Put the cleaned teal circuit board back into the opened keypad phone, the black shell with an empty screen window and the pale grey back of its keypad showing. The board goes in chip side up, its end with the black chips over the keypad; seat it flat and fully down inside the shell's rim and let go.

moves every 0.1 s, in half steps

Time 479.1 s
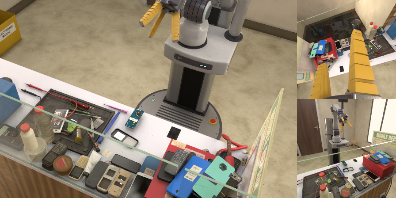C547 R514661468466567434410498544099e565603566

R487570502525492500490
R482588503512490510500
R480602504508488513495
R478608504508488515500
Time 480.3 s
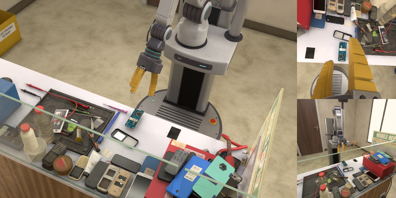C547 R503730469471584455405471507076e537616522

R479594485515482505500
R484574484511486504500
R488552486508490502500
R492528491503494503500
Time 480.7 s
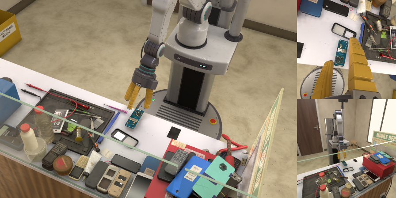C547 R500744465473587459405468495076e529628510

hold
R499500502
hold
R500500500500500500493
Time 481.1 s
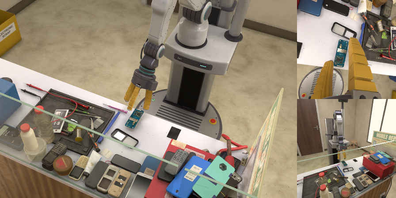C547 R500745465473587458406467494076e528629509

R502506494501500498500
R504516489503498497486
R503530482503498497500
R506542481503498497488
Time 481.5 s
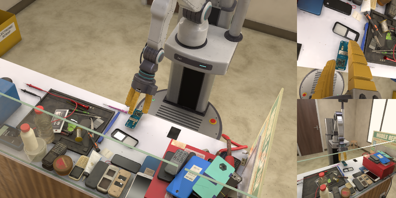C547 R500750462475588460405469493062e528632506

R505542485
R502534494501500498497
R500526500500500500500
R500520500
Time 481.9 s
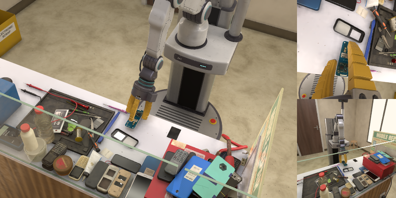C547 R501757461475588460405470492059e526639502

R500512500
R500504500
hold
R500500500500500500483
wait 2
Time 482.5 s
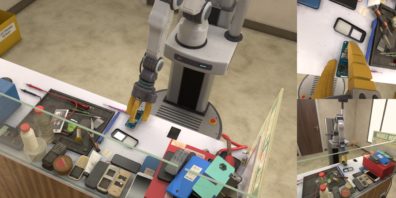C547 R501758461475588460405470492059e525640501

hold
hold
hold
hold
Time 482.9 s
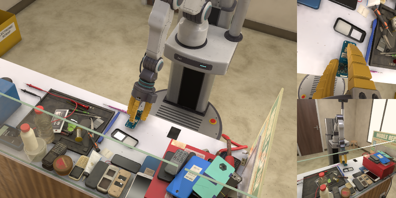C547 R501758461475588460405470492047e525640501

R499502502500500500493
R499500502
R499490502
R500482500
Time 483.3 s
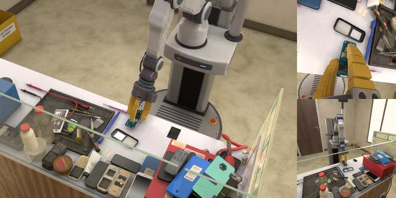C547 R501756461475588460405470492046e526639501

R498476499
R500478500
R499488502
hold
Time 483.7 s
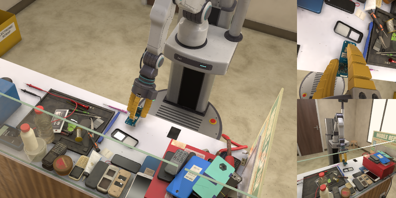C547 R501753461475588460405470492046e527636503

hold
R499500497501502498500
R495498494500512492500
R493498489501526484500
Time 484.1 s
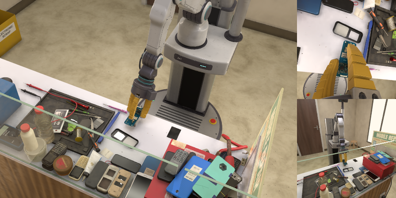C547 R500753460477590462403474498046e527636503

R488496479501544475500
R484496472504560468500
R482494469505570464500
R482494469506576466500
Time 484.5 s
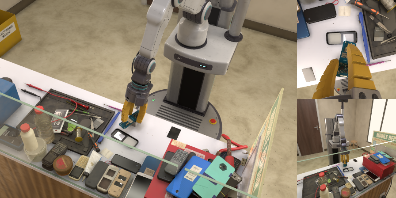C547 R497752454484595474410496542046e526638502

R482494469508578469500
R481494467511578472500
R481496467512578474500
R482496469515580478500
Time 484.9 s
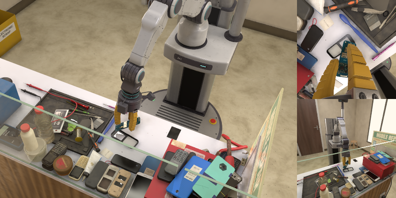C547 R493751447494599490449506586046e524646498

R482498469516578482500
R482502471517574486500
R486510479514558490500
R492518487510540495500
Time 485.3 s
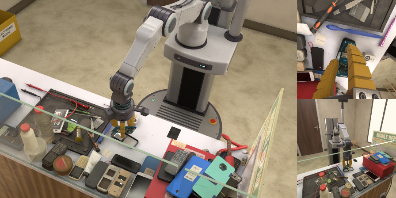C547 R490752441502600503496497600046e520661492

R496522492504520499500
R499520497
R498510499
R499504502500500500500
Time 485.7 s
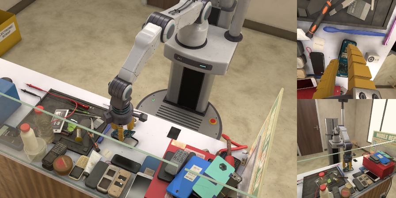C547 R489756441502600504501496600046e519667490

hold
hold
R500500500500498500500
R500502500
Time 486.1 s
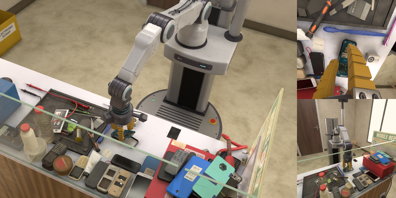C547 R489756441502600504501496600046e519667490

R500504500
R499504502
R497504501
R497506503
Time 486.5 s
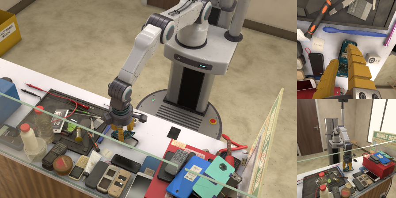C547 R489757441502600504501496600046e519668490

R499510502
R503514499
R505514497500498500500
R505514497
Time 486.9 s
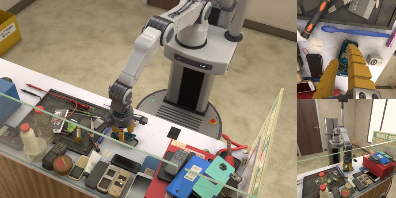C547 R490760440502600504500496600046e519670489

R504512499
R503510499
R503506499
R500504500
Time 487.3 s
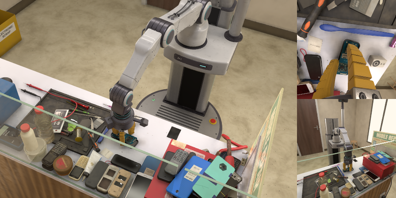C547 R491762440502600504500496600046e520671489

hold
hold
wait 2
R499500502500498500510
R499500502500498500507
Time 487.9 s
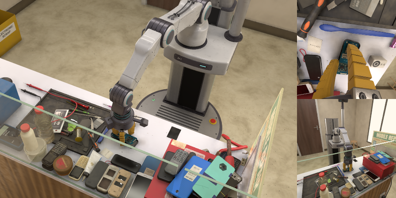C547 R490762440502600504499496600046e519671489

hold
hold
R500496500
R500482500497500501503
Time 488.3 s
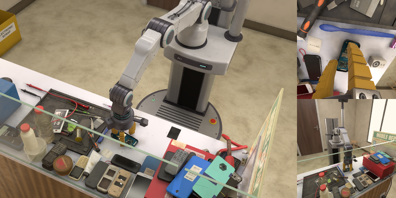C547 R490762440502600504499496600053e519671489

R500466500492500504512
R501452503484500510500
R504446508477500514516
R505448510469500518500
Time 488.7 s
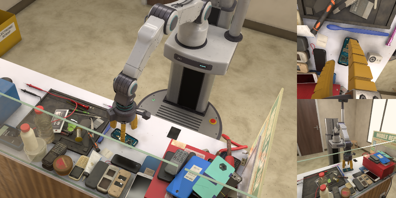C547 R491753440496600493499507600073e522656493

R507458513466500521508
R508466515464502520500
R508472515467502519505
R507478513474500517500
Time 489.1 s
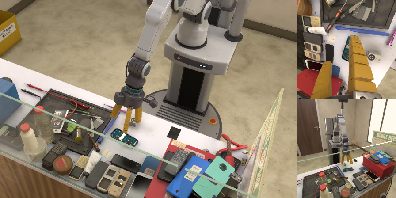C547 R492745443481593468497532595086e527639501

R505484510482500511500
R503492505490500505500
hold
hold
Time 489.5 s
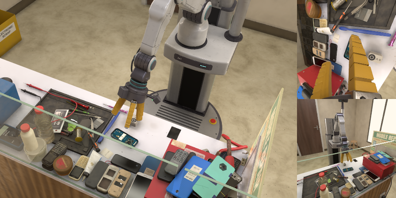C547 R493743444476588460495540591086e528636503

R498500499500500500500
hold
R499500502
hold
hold
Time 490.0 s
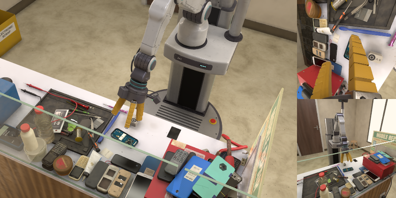C547 R493743445476588460495540591086e528636503

hold
hold
hold
hold
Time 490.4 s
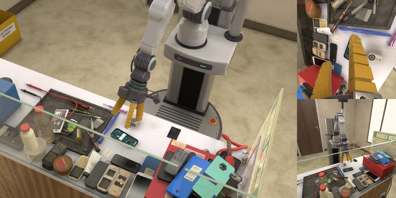C547 R493743445476588460495540591086e528636503

hold
hold
hold
hold
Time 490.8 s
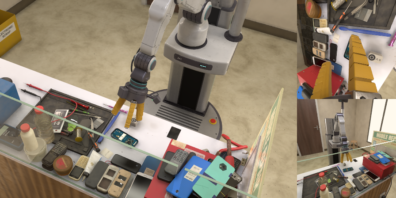C547 R493743445476588460495540591086e528636503

done
